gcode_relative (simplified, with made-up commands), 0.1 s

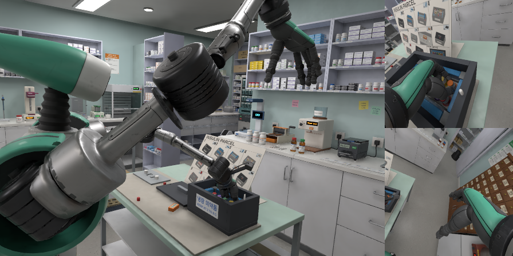R 568 -135 556, 0 0 -100, 100 0 0, 96, tips 15 -12 123, 21 106 124, 4 106 125, -13 107 122, -28 104 102. L 638 154 84, 30 -13 -94, -49 -87 -3, 9, tips 15 -31 124, 15 -64 125, 7 -45 63, -10 -43 56, -22 -42 51. Base. Camera 96 -665 523, 38 91 -15, 93 -38 4

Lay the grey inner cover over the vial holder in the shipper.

T2 G91 G1 X0.0 Y0.1 Z14.0 A0.0 B0.0 C0.0 S9.3
